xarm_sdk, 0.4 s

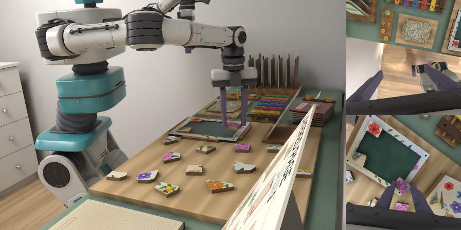R 544 -140 869, -1 0 -100, 99 12 -1, 47. L 370 328 1054, 0 0 -100, 0 -100 0, 128. Base. Camera 518 -1116 1203, -16 94 -30, 99 15 -7
right.set_servo_cartesian([543.6, -140.4, 869.4, -179.7, 0.2, 96.9])
right.set_gripper_position(312)
left.set_servo_cartesian([369.9, 328.2, 1054.2, -179.9, 0.0, 0.0])
left.set_gripper_position(850)
base.move(0.0, 0.0, 0.0)

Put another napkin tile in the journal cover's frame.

right.set_servo_cartesian([552.6, -53.7, 865.2, -180.1, -0.4, 99.7])
right.set_gripper_position(248)
left.set_servo_cartesian([369.9, 328.4, 1054.0, -180.0, 0.0, 0.0])
